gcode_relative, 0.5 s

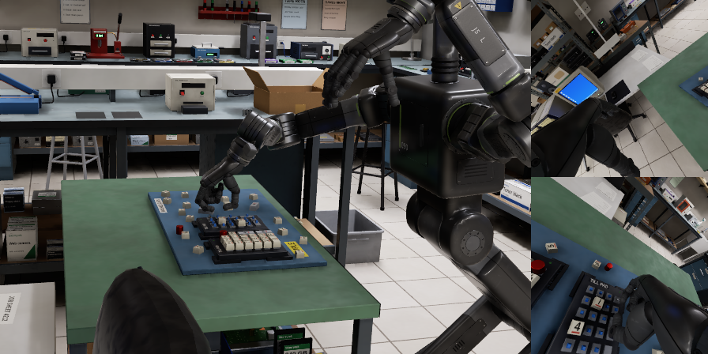R 532 -115 48, -11 3 -99, 97 -23 -11, 9, tips 18 30 106, 18 65 107, 7 43 73, -10 40 65, -21 39 59. L 419 442 413, 0 0 -100, -100 0 0, 96, tips 15 12 123, 21 -106 124, 4 -106 125, -13 -107 122, -28 -104 102. Base. Camera 909 1575 589, -27 -93 -25, -96 27 4

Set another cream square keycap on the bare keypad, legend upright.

T1 G91 G1 X54.8 Y-45.9 Z-21.4 A0.2 B0.4 C-12.0 S11.2
T2 G91 G1 X0.5 Y0.6 Z-0.4
